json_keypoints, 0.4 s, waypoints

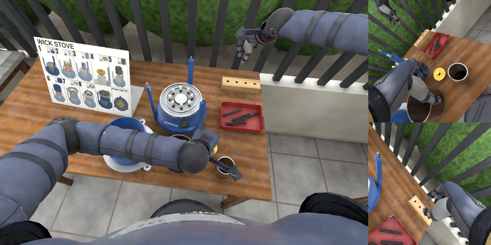R 669 -280 254, 0 0 -100, 99 13 0, 12, tips 15 28 124, 15 66 126, 6 43 74, -10 40 66, -21 39 59. L 328 -104 155, 0 1 -100, -85 53 0, 58, tips 15 3 125, 15 -97 126, 6 -44 74, -10 -40 66, -21 -39 60. Base. Head -5 60. Camera 117 -6 737, 50 -4 -87, -9 -100 0
{"right": {"points": [669.6, -280.3, 374.0, 653.8, -282.5, 254.0, 685.1, -278.4, 254.0], "thumb": [15.0, 28.0, 124.2], "index": [15.0, 65.7, 125.5], "middle": [5.8, 43.5, 74.0], "ring": [-9.7, 39.9, 66.1], "little": [-21.5, 39.1, 59.5]}, "left": {"points": [328.5, -104.4, 275.2, 295.2, -82.7, 155.4, 361.5, -124.4, 155.0], "thumb": [15.4, 2.9, 124.5], "index": [15.3, -97.1, 125.5], "middle": [5.8, -43.7, 74.5], "ring": [-9.5, -40.1, 65.7], "little": [-21.0, -38.7, 59.7]}, "base": [0.0, 0.0, 0.000], "head": [-0.087, 1.047]}

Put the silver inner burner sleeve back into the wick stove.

{"right": {"points": [669.6, -280.1, 373.1, 653.9, -282.3, 253.2, 685.0, -278.3, 253.1], "thumb": [14.9, 27.5, 124.2], "index": [14.8, 65.5, 125.5], "middle": [6.1, 43.6, 73.8], "ring": [-9.7, 39.9, 66.2], "little": [-21.3, 39.1, 59.6]}, "left": {"points": [297.5, -175.7, 238.5, 266.2, -152.1, 118.6, 327.9, -199.6, 118.4], "thumb": [15.3, 2.4, 124.5], "index": [15.4, -96.3, 125.5], "ring": [-9.6, -40.0, 65.6], "little": [-20.8, -38.7, 59.8]}, "head": [-0.085, 1.045]}
